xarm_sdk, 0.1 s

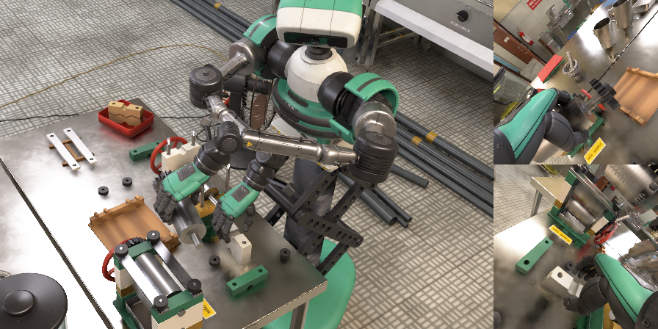R 459 206 68, -1 0 -100, 100 1 -1, 48, tips 15 15 125, 21 78 125, 4 78 125, -13 79 122, -27 80 110. L 635 207 235, -1 0 -100, -95 30 1, 40, tips 19 -18 124, 21 -74 125, 4 -72 126, -13 -74 122, -28 -77 109. Base. Camera 1174 1072 1183, -50 -60 -62, -80 60 7
right.set_servo_cartesian([459.3, 205.6, 67.6, -179.7, 0.0, 90.7])
right.set_gripper_position(422)
right.move_thumb(14.7, 15.4, 124.6)
right.move_index(21.3, 78.2, 125.3)
right.move_middle(4.1, 78.0, 125.1)
right.move_ring(-12.8, 78.7, 122.0)
right.move_little(-27.2, 80.3, 109.6)
left.set_servo_cartesian([634.9, 206.7, 235.3, 179.6, -0.2, -107.5])
left.set_gripper_position(351)
left.move_thumb(19.3, -18.3, 123.8)
left.move_index(21.1, -73.7, 125.4)
left.move_middle(3.9, -72.3, 125.7)
left.move_ring(-12.6, -73.9, 122.0)
left.move_little(-28.2, -76.9, 109.1)
base.move(0.0, 0.0, 0.0)

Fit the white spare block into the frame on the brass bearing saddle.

right.set_servo_cartesian([456.9, 204.8, 55.1, -180.1, -0.1, 90.7])
right.set_gripper_position(426)
right.move_thumb(14.6, 15.5, 124.6)
right.move_ring(-12.8, 78.8, 122.0)
right.move_little(-27.1, 80.4, 109.5)
left.set_servo_cartesian([632.8, 206.0, 241.8, 179.7, 0.2, -107.5])
left.set_gripper_position(223)
left.move_thumb(21.4, -69.3, 100.8)
left.move_index(20.1, -42.7, 115.0)
left.move_middle(4.7, -56.3, 119.6)
left.move_ring(-12.2, -66.5, 120.4)
left.move_little(-27.2, -73.6, 108.9)
base.move(0.1, -0.1, 0.0)
